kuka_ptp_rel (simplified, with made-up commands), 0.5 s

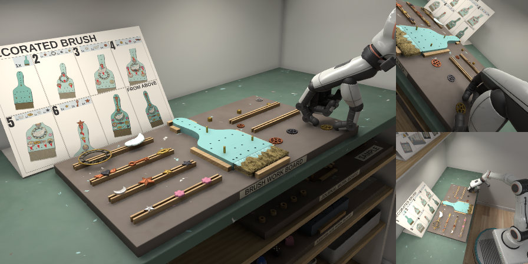R joints 81 30 89 27 69 -119, 300 -575 820, 3 -1 -100, 100 -8 4, 18, tips 24 39 155, 24 95 156, 9 62 106, -14 57 94, -30 56 84. Torso joints 369. Base. Camera 183 320 1205, 44 -80 -41, -89 -46 -4

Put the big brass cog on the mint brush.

PTP_REL {A1 -0.03, A2 -0.03, A3 0.08, A4 0.04, A5 -0.06, A6 0.01}
GRIP(11.8)
SET_thumb({thumb_x -0.1, thumb_y 4.2, thumb_z -0.4})
SET_index({index_x 0.5, index_y -5.4, index_z 0.2})
